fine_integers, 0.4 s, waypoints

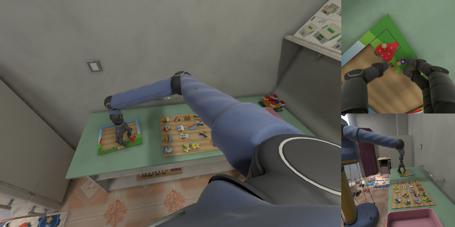R 795 -44 34, 0 0 -100, -59 81 -1, 40, tips 0 -35 176, 15 31 177, -15 24 177. Base. Head -31 45. Camera 128 -46 900, 60 -36 -71, -51 -86 0
79509,-4402,3429,-9784,29813,-64,3976,0,-3508,17597,1517,3053,17697,-1517,2383,17712,0,0,0,-5370,7863

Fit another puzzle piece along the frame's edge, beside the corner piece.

79611,-4473,4605,-9781,29808,-64,2233,0,-2259,17447,1517,2170,17636,-1517,1851,17636,2,4,2,-5364,7863
